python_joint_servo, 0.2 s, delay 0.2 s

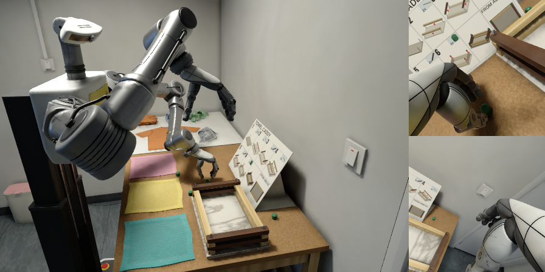R joints 73 78 -28 118 -96 101 -126, 499 -259 515, 0 0 -100, 100 0 0, 104, tips 9 -10 133, 25 112 135, 7 113 135, -11 113 131. L joints 57 57 -105 125 8 -72 115, 511 194 47, 0 1 -100, -100 -9 0, 32, tips 15 -27 134, 25 -75 136, 7 -75 136, -11 -75 132. Torso joints 784. Base. Camera 465 -1010 771, 3 92 -39, 100 -4 -2
right.servo_j([1.279, 1.365, -0.483, 2.057, -1.677, 1.757, -2.206])
right.gripper.move(0.104)
right.move_thumb(0.009, -0.010, 0.133)
right.move_index(0.025, 0.112, 0.135)
right.move_middle(0.007, 0.113, 0.135)
right.move_ring(-0.011, 0.113, 0.131)
left.servo_j([0.997, 0.996, -1.836, 2.187, 0.131, -1.265, 2.010])
left.gripper.move(0.032)
left.move_thumb(0.015, -0.027, 0.134)
left.move_index(0.025, -0.075, 0.136)
left.move_middle(0.007, -0.075, 0.136)
left.move_ring(-0.011, -0.075, 0.132)
torso.move(0.784)
base.move(0.000, 0.000, 0.000)

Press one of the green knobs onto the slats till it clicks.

left.servo_j([0.984, 0.985, -1.836, 2.169, 0.120, -1.260, 2.013])
left.gripper.move(0.033)
left.move_thumb(0.015, -0.026, 0.134)
left.move_ring(-0.011, -0.076, 0.132)
